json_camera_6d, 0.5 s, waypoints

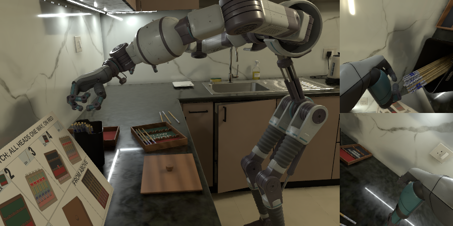R -156 -252 1687, 4 96 28, -98 9 -16, 119, tips 21 -14 152, 30 130 154, 6 130 154. L -287 -9 952, 0 88 -48, 99 6 12, 0, tips 24 -43 132, 27 -73 135, 9 -54 92. Base. Camera 1284, -4 -96 -28
{"right": {"position": [-0.156, -0.252, 1.687], "rotation": [0.178, 0.266, -0.948, -0.983, 0.087, -0.160], "gripper": 0.119, "thumb": [0.021, -0.014, 0.152], "index": [0.030, 0.130, 0.154], "middle": [0.006, 0.130, 0.154]}, "left": {"position": [-0.287, -0.009, 0.952], "rotation": [-0.136, 0.480, 0.867, 0.991, 0.062, 0.121], "gripper": 0.000, "thumb": [0.024, -0.043, 0.132], "index": [0.027, -0.073, 0.135], "middle": [0.009, -0.054, 0.092]}, "base": [0.000, 0.000, 0.000]}

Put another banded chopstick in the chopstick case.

{"right": {"position": [-0.155, -0.252, 1.686], "rotation": [0.178, 0.267, -0.947, -0.983, 0.086, -0.160], "gripper": 0.119, "thumb": [0.021, -0.014, 0.152], "index": [0.030, 0.130, 0.154], "middle": [0.006, 0.130, 0.155]}, "left": {"position": [-0.273, 0.012, 0.966], "rotation": [-0.152, 0.466, 0.871, 0.924, 0.379, -0.042], "gripper": 0.000, "thumb": [0.024, -0.043, 0.133], "index": [0.027, -0.074, 0.136], "middle": [0.009, -0.054, 0.093]}, "base": [0.000, 0.000, 0.000]}
